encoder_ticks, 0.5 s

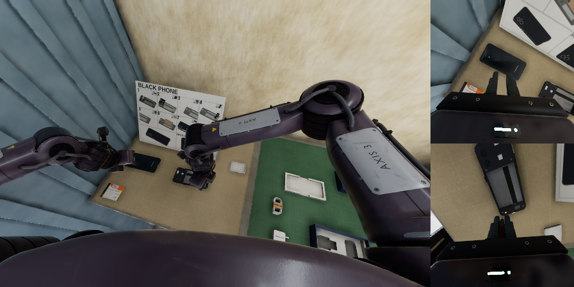R joints 91 -3 -114 94 -66 -1 -61, 360 74 906, 0 0 -100, 93 -38 0, 10. L joints 95 96 -114 130 -54 -31 -51, 401 382 971, 44 12 -89, 26 -97 0, 17. Torso joints 810. Base. Head 5 54. Camera 126 10 1511, 58 5 -81, 9 -100 0
3082,2011,752,3113,1298,2040,1351,10,3132,3143,748,3523,1430,1694,1465,17,810,0,0,2048,2106,2662

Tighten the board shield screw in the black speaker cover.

3005,2026,814,3079,1228,1980,2022,0,3128,3140,743,3519,1441,1691,1460,17,813,0,0,2048,2107,2662
